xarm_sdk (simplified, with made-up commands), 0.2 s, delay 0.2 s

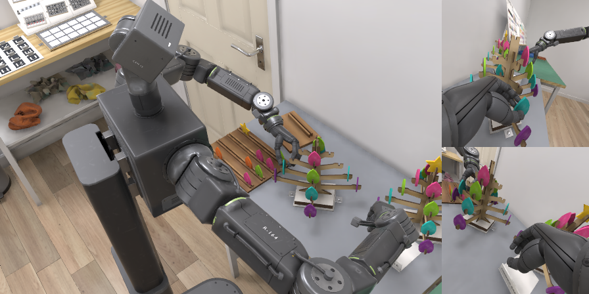R 448 -322 142, -10 27 -96, 78 62 10, 14, tips 10 28 104, 18 54 105, 4 54 105, -10 61 102, -23 63 92. L 404 -4 133, -56 -57 -59, -67 74 -7, 15, tips 11 -27 104, 18 -55 105, 4 -55 105, -11 -61 102, -23 -63 92. Base. Camera -123 -820 1139, 27 68 -69, 87 -48 -13
right.set_servo_cartesian([448.0, -322.5, 142.1, 174.2, -15.8, 130.1])
right.set_gripper_position(149)
right.move_thumb(10.4, 27.6, 103.9)
right.move_index(17.9, 54.3, 105.3)
right.move_middle(3.6, 54.4, 105.2)
right.move_ring(-10.5, 61.2, 102.4)
right.move_little(-23.2, 63.3, 92.1)
left.set_servo_cartesian([403.5, -3.7, 133.2, -173.0, -53.2, -143.3])
left.set_gripper_position(155)
left.move_thumb(10.5, -27.3, 104.3)
left.move_index(17.8, -54.6, 105.1)
left.move_middle(3.5, -54.7, 105.1)
left.move_ring(-10.5, -61.4, 102.4)
left.move_little(-23.1, -63.4, 92.0)
base.move(0.0, 0.0, 0.0)

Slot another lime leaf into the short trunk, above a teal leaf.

right.set_servo_cartesian([448.1, -322.4, 142.0, 174.2, -15.8, 130.0])
right.set_gripper_position(148)
right.move_thumb(10.1, 27.2, 103.9)
right.move_middle(3.6, 54.8, 105.3)
right.move_little(-23.2, 63.4, 92.1)
left.set_servo_cartesian([413.7, 32.7, 149.3, -173.3, -52.5, -139.0])
left.set_gripper_position(157)
left.move_thumb(10.6, -26.8, 104.3)
left.move_index(17.0, -54.4, 105.1)
left.move_middle(3.5, -54.7, 105.2)
left.move_ring(-10.4, -61.9, 102.3)
left.move_little(-23.1, -63.5, 92.0)
base.move(0.1, -0.2, 0.0)
